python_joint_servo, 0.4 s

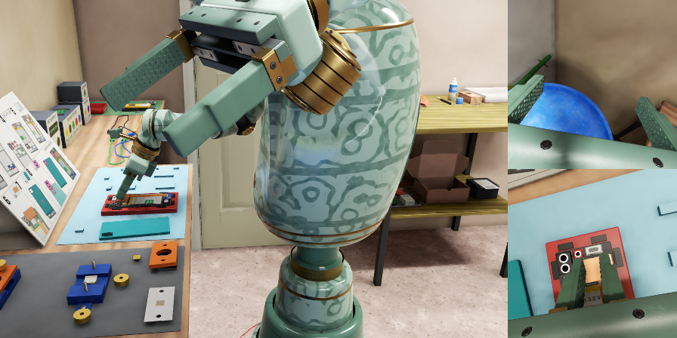R joints 34 27 -49 105 48 -96 -108, 500 -130 38, 50 8 -86, 16 -99 0, 18. L joints 133 11 67 133 66 123 -154, 201 610 451, 70 52 -50, 61 -79 3, 110. Torso joints 390. Base. Camera 113 918 531, 4 -93 -37, -100 -4 1
right.servo_j([0.589, 0.463, -0.860, 1.830, 0.842, -1.676, -1.890])
right.gripper.move(0.018)
left.servo_j([2.315, 0.188, 1.166, 2.320, 1.155, 2.140, -2.687])
left.gripper.move(0.110)
torso.move(0.390)
base.move(0.000, 0.000, 0.000)

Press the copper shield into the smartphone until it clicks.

right.servo_j([0.601, 0.424, -0.875, 1.881, 0.882, -1.791, -1.824])
right.gripper.move(0.058)
left.servo_j([2.317, 0.189, 1.164, 2.317, 1.154, 2.140, -2.686])
